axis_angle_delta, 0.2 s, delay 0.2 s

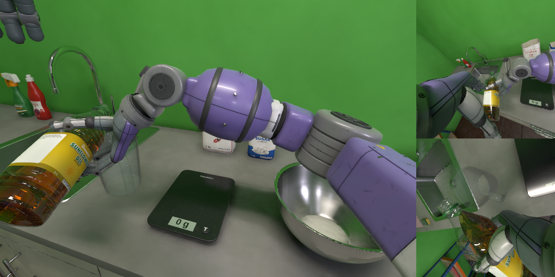R 603 38 1122, 24 97 -3, 16 -8 -98, 69, tips 12 4 126, 21 87 125, 4 88 126, -12 88 121. L 420 17 1313, 0 0 -100, -100 0 0, 96, tips 15 12 123, 21 -106 124, 4 -106 125, -13 -107 122. Camera 179 -41 1308, 79 -40 -46, -45 -89 0

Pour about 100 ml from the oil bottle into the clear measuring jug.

right position: -0.2 0.1 0.8; rotation: 0.50 0.87 0.01 5.4; gripper: 5.4; thumb: 0.4 2.1 0.1; index: -0.1 -1.8 -0.2; middle: 0.0 -1.3 -0.2; ring: 0.0 -0.4 0.0
left position: -0.1 0.0 0.0
